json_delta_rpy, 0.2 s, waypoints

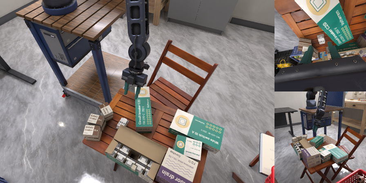R 427 552 673, 39 0 -92, 0 100 0, 48. Camera 850 795 1331, -55 -27 -79, -45 89 0

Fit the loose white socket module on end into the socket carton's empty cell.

{"arm": {"position": {"x": 38.4, "y": -3.0, "z": -32.3}, "rotation": {"roll": 0.2, "pitch": -1.6, "yaw": 0.0}, "grip": 0.41}}
